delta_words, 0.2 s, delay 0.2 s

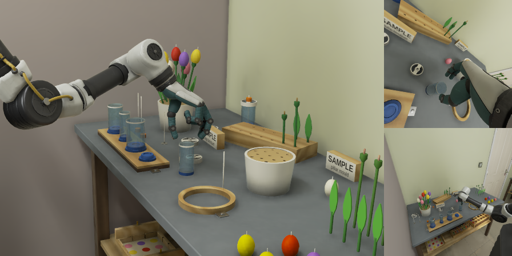R -4 416 1347, 1 99 -12, 99 1 17, 51, tips 15 14 124, 24 80 125, 6 80 125, -10 40 66, -21 39 60. Base. Camera 523, 0 29 96, 100 -1 0

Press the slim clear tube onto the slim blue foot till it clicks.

R left 3 down 30 near 3 tipaway 0 close 1t500500500i500500500m500500500l501500499 B500500500
